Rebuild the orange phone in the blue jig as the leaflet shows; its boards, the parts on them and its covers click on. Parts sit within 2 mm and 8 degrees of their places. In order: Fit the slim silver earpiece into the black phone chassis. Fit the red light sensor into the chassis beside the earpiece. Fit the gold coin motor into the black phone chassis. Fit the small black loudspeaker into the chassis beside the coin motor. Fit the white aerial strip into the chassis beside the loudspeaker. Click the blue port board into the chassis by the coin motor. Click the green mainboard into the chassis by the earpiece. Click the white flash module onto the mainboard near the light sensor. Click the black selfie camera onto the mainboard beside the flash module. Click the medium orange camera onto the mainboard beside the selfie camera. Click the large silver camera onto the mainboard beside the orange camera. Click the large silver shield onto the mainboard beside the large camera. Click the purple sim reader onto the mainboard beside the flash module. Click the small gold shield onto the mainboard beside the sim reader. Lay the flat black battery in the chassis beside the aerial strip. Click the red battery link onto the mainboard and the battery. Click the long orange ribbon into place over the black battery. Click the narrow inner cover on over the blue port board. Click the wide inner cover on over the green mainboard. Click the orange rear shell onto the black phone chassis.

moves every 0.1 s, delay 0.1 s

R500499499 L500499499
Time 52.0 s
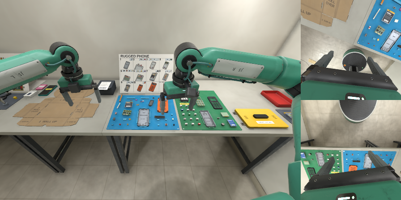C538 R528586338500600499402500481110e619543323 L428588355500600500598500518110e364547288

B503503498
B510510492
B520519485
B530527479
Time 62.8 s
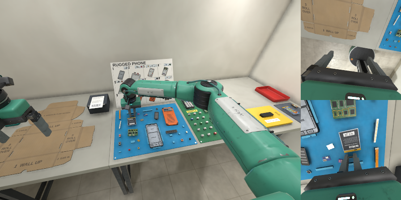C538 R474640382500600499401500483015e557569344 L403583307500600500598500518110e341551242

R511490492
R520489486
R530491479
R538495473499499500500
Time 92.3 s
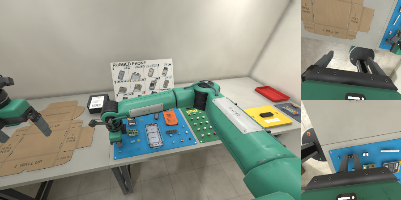C538 R463638333499600499481501598017e555570344 L403583307500600500598500518110e341551242

hold
R501499500500500500497
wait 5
R501498498
hold
R501499499
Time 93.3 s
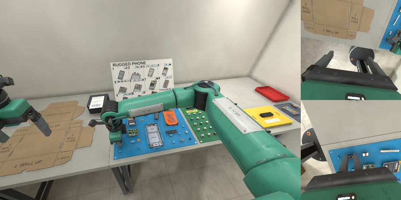C538 R463637333499600499481501598017e555570344 L403583307500600500598500518110e341551242

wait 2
R501497499
R503495499
R508493499
R515492500
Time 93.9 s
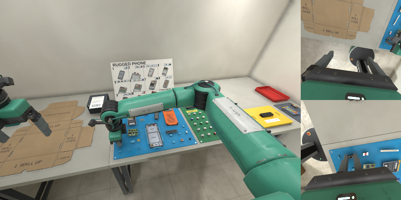C538 R463637333499600499481501598017e555569344 L403583307500600500598500518110e341551242

R528494500
R540496500
R548498500
R551499499
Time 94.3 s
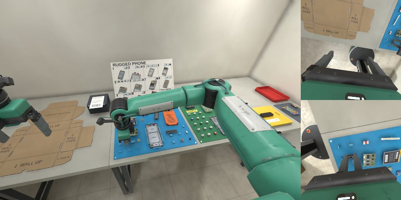C538 R477634333499600499481500598017e572568343 L403583307500600500598500518110e341551242

R553500499
R553500500
R551500500
R546501499500500499500
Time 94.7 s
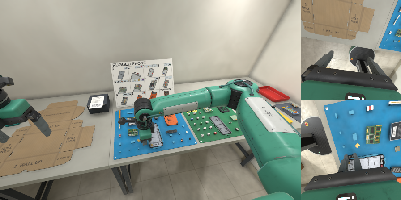C538 R499634333499600499481500598017e595567338 L403583307500600500598500518110e340551242

R536504499
R525505500
R513505500
R505504500
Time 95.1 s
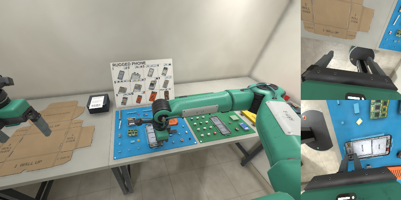C538 R513636333499600499481500598017e605568334 L403583307500600500598500518110e340551242

hold
hold
hold
hold
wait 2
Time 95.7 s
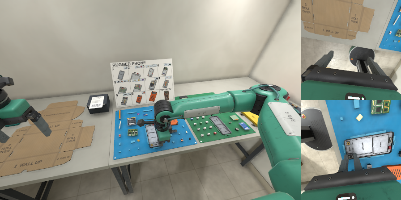C538 R513637333500600499481501598017e605568333 L403583307500600500598500518110e340551242

hold
R501500499
R501502499
hold
R500502499
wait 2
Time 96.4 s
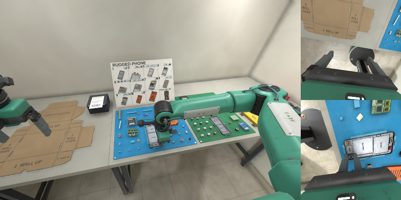C538 R513638333500600499481501598017e605569333 L403583307500600500598500518110e340551242

hold
R501499499500500500504
hold
hold
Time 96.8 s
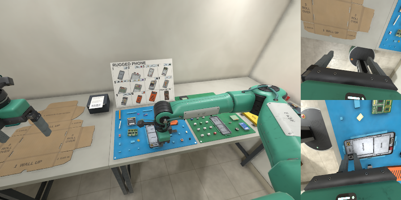C538 R513638333500600499481501598021e605569334 L403583307500600500598500518110e340551242

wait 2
R501498499
R501497499
R501497499
R501497499501500500507
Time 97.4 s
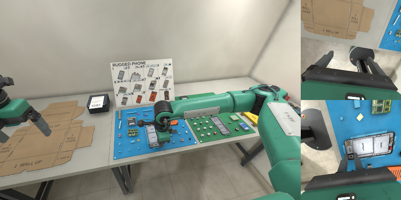C538 R513637333500600499481501598021e605568333 L403583307500600500598500518110e340551242

hold
hold
hold
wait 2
R500500500500500501472
